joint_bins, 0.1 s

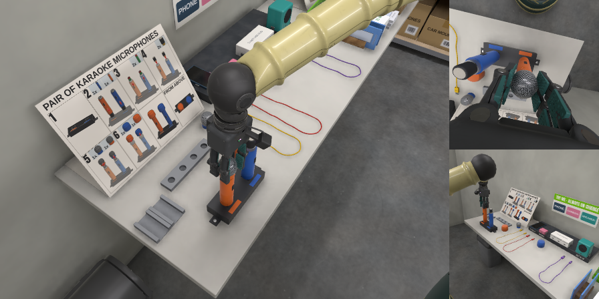R joints 116 9 72 100 113 72 -109, 632 191 192, 1 1 -100, -22 98 1, 40. Torso joints 638. Base. Camera 287 469 815, 49 -38 -79, -61 -79 1

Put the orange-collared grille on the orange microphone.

133 126 123 128 133 123 166 0 128 128 128 128
